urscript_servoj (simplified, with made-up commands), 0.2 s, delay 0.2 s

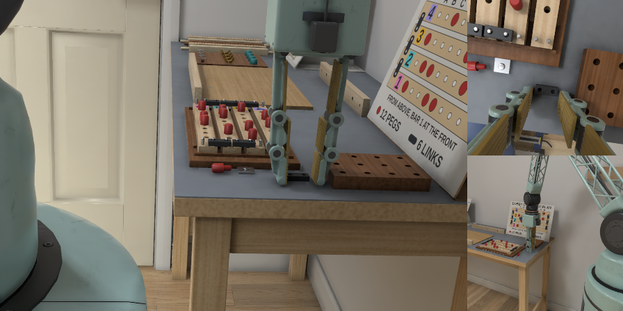R joints 33 40 121 0 18 -33, 573 -348 28, 0 0 -100, 1 -100 0, 41. Torso joints 105. Camera -285 -147 327, 94 -12 -32, -10 -99 6
servoj([0.5697, 0.7048, 2.1186, 0.0021, 0.3192, -0.5805])
rq_move(196)
set_torso([0.105])

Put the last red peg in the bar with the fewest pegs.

servoj([0.5664, 0.6585, 2.1153, 0.0014, 0.3680, -0.5765])
rq_move(208)
